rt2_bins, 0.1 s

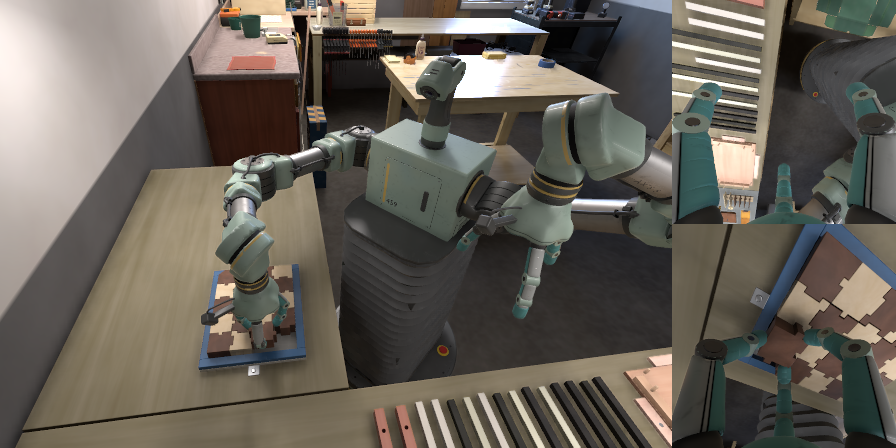R 584 -28 66, -1 0 -100, -65 -76 0, 47, tips 0 -30 146, 28 17 146, -28 16 146. L 317 312 290, 0 0 -100, 0 -100 0, 142, tips 0 82 147, 71 -41 147, -71 -41 147. Base. Camera 802 347 703, -58 -49 -64, -66 75 3

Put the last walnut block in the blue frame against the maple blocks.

0 128 128 125 127 129 129 196 128 128 128 128 128 128 128 128 128 128 128 128 128 128 128 0 128 128 128 128 128 128 128 128 128 128 128 128
